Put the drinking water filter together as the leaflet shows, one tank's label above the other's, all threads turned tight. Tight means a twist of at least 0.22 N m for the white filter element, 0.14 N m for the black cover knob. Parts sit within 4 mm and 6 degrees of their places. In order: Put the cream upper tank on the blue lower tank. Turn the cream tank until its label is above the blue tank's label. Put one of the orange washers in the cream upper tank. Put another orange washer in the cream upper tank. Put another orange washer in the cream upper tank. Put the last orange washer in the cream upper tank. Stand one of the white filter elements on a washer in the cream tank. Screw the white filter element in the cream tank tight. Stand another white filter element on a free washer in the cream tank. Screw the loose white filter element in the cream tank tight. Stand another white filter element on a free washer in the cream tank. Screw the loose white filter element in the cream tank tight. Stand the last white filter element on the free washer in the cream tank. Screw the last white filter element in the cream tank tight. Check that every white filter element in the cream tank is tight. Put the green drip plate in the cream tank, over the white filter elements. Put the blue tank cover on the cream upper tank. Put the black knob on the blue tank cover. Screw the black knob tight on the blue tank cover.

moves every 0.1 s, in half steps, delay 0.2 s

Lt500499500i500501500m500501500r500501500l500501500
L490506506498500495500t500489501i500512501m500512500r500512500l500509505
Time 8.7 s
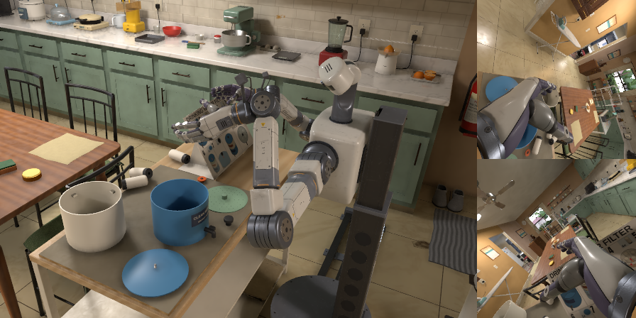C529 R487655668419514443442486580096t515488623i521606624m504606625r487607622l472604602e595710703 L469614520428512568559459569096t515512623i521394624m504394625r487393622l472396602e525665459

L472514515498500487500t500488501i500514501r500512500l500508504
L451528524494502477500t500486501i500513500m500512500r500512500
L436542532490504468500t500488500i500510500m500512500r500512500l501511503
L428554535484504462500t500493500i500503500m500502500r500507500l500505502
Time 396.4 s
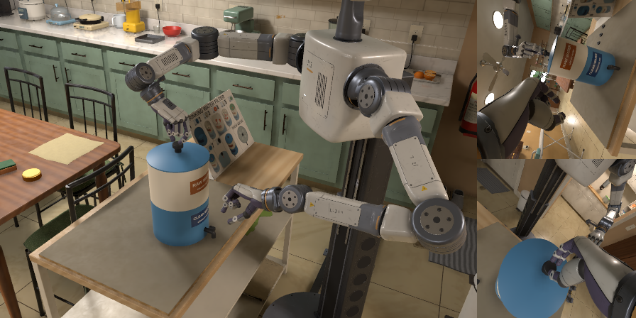C529 R456647549501600499598499481014t515532624i523562625m506561625r491541566l479539560e474587616 L498671482433574496544535418013t515472624i515433626m506456574r490460566l478461559e605627416

R497512501503446504500
R497514501501502503500
R498510504502562501500
R496510503502602501500e508510563
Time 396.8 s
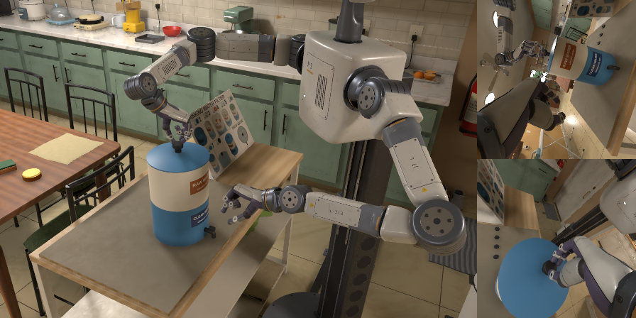C529 R456648548501600500590500544014t515532624i523562625m506561625r491541566l479539560e472585603 L498671482433574496544535418013t515472624i515433626m506456574r490460566l478461559e605627416

R496510503502620501500i501501501e513512583
R497508501501622503500t500503499i500501500m500499500
R497508501499624502500t501508498i500498500m500497499r499500498l500500498
R496508500500622500500r499500497e538500608
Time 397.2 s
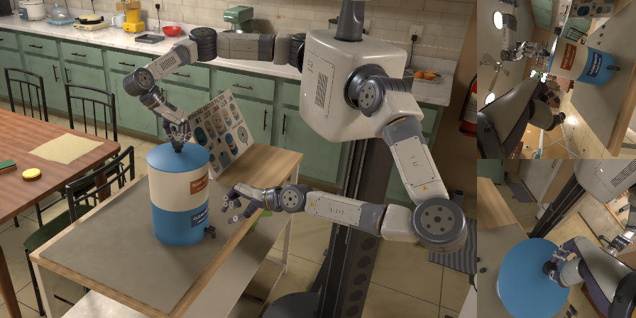C529 R456648549501600500598500479014t515532624i523560625m506561625r491541566l479539560e474588619 L498671482433574496544535418013t515472624i515433626m506456574r490460566l478461559e605626416

R495508502500622500500t500507499i500499500l500500497e542488601
R497510501500618500500r500500497e545484591
R497508501500608500500t500504499i499498500m500499500r500500497l501501498e541480573
R497508501500598500500t500502499l501501498e532470551
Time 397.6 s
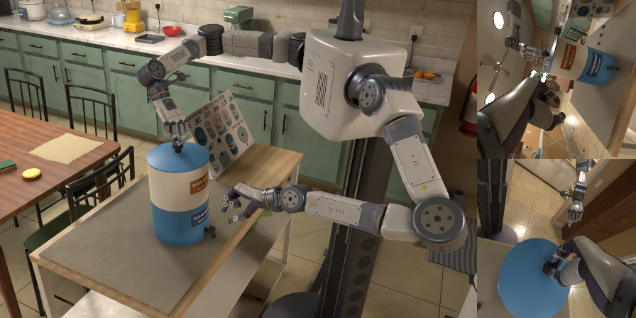C529 R456648549500600501558500419006t516538623i524560625m506558624r490540564l479539558e480587634 L498671482433574496544535417013t515472624i515433626m506456574r490460566l478461559e605626416

R497508501499588502500t501499500i500499500m500500501r500500497l501501498
R496508503499576502500t500492503i501503501m500504502r500500505l500498503
R498508504500570500500t500492502l501498503
R498508504500568500500i500504501e505472503
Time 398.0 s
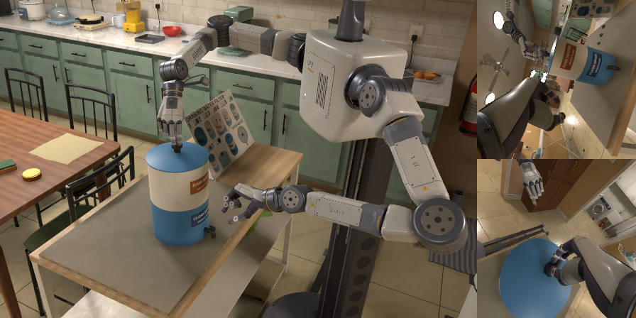C529 R456648548500600500486500401004t515539622i523559625m506558624r490540560l479540555e488580646 L499671482433574496544535418013t515472624i515433626m506456574r490460566l478461559e605627416

R499510502500570500500t500493501i500501500l500500501e498482495
R501510503500572500500t500493502m500503501e494494490
R501508503498576499500t500493502i500499500l500501501
R501508503498588499500t500492502
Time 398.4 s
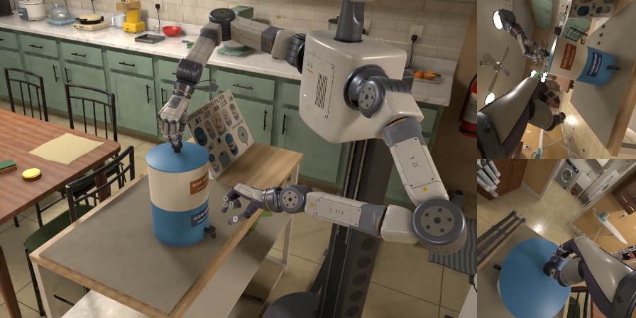C529 R455648548500600500443500418010t515536623i524562625m506560625r490540566l479538558e488577646 L498671482433574496544535418013t515472624i515433626m506456574r490460566l478461559e605627416

R499508502500600500500t501493502
R499508502500610500500t501500500e454506420
R500508500500616500500t500503500e451504400
R500508500500620500500t500504499e453510390
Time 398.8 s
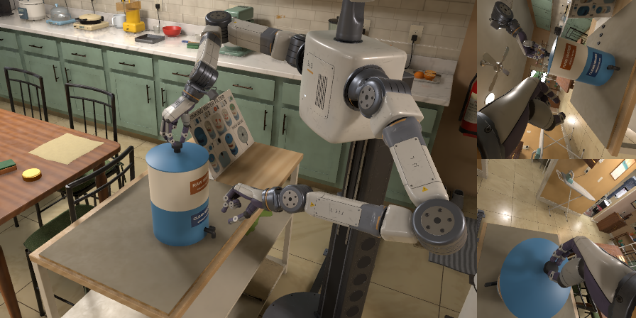C529 R455648549500600500409500459018t515529625i524562626m506562625r490540566l479539559e484579640 L498671482433574496544535418013t515472624i515433626m506456574r490460566l478461559e605627416

R502508501501620498500m500502502e462516395
R502508501501620498500t500502499e472502398
R504508502501622498500e482470396
R502508501500620500500m500502503e493444397
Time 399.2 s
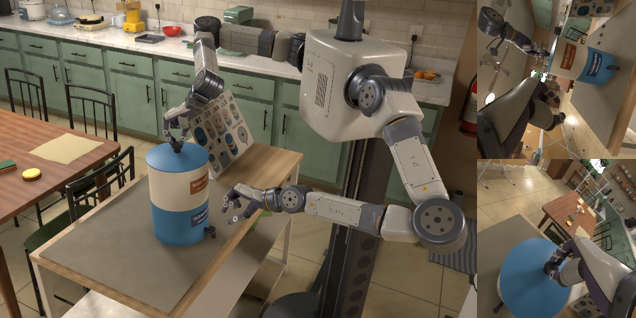C529 R455648549500600500412500548015t515532625i524562626m506562624r490540566l479539559e474580615 L498671482433574496544535418013t515472624i515433626m506456574r490460566l478461559e605627416

R502508501500618500500m500502503e501442408
R501506498500588500500e503468443
R500506500500542500500
hold
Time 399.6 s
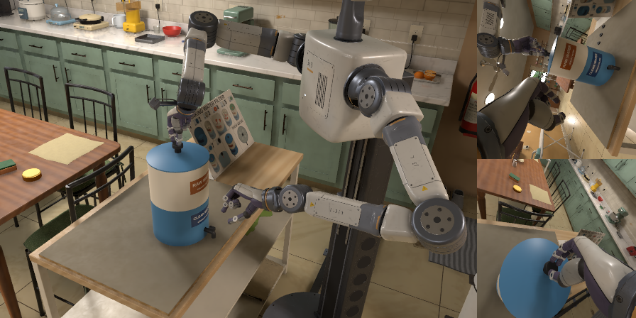C529 R455648549500600500466500594014t515532624i524561626m506560625r490540566l479539559e473571600 L498671482433574496544535418013t515472624i515433626m506456574r490460566l478461559e605627416

R499508502m500503502
hold
R501506498t500492500i500508500m500513502
R501498498t500486500i500514500m500522501e503488499
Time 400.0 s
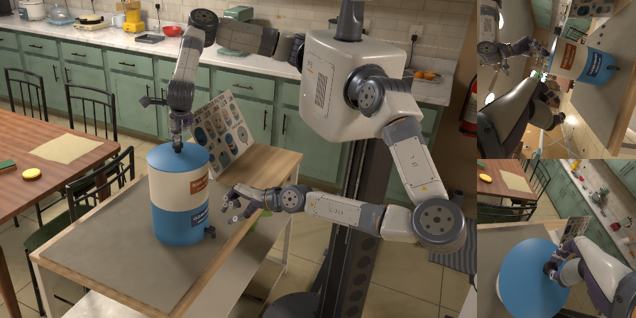C529 R455648549500600501484499599013t515532624i524561626m506560625r490540566l479539559e473570597 L498671482433574496544535418013t515472624i515433626m506456574r490460566l478461559e605627416

R500492500499490502500m500524501e506470497
R496490503499456502500m500514500e510458507
R499494502497422501500m500499499e508468531
R501498503498404499500m500493499
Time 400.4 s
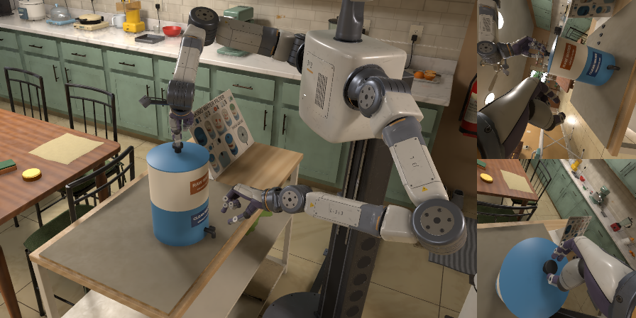C529 R456647549500600501481499598040t515521624i524573626m506579627r490540566l479539559e474568597 L498671482433574496544535418013t515472624i515433626m506456574r490460566l478461559e605627416

R502500501500400500500
R500500500500400500500
R500500500499412502500
R500500500499448502500m500499500
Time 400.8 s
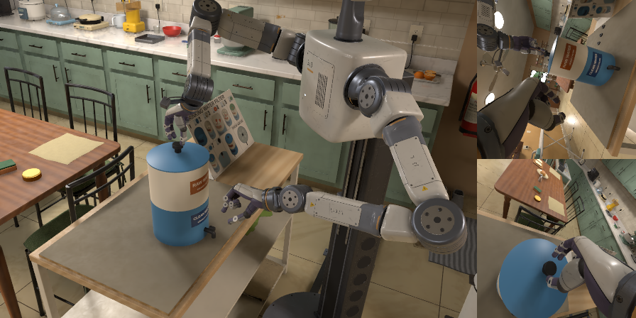C529 R455647549500600500423500563042t515518624i524575626m506576625r490540566l479539559e476562609 L498671482433574496544535418013t515472624i515433626m506456574r490460566l478461559e605626416

R500504500
R500512500e499500497
R500522500
R500526500498502499500
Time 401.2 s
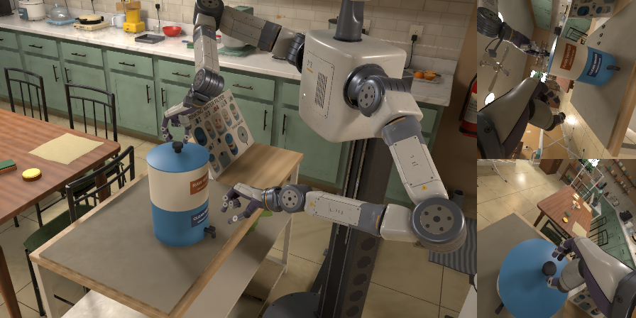C529 R455647549500600500406500535042t515518624i524575626m506575625r490540566l479539559e477562614 L498671482433574496544535417013t515472624i515433626m506456574r490460566l478461559e605626416

R501524503
R501514503
hold
hold
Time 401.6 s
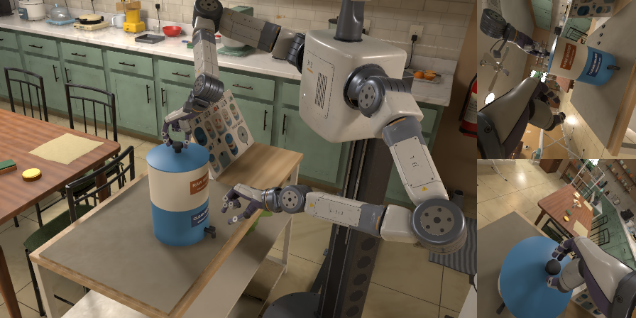C529 R456651549500600499407500536042t515518624i524575626m506575625r490540566l479539559e476564614 L498671482433574496544535418013t515472624i515433626m506456574r490460566l478461559e605626416

Rt500504500i500494500m500495500
hold
Rt500504500i500494500m500495500
Rt500504500i500494500m500495500
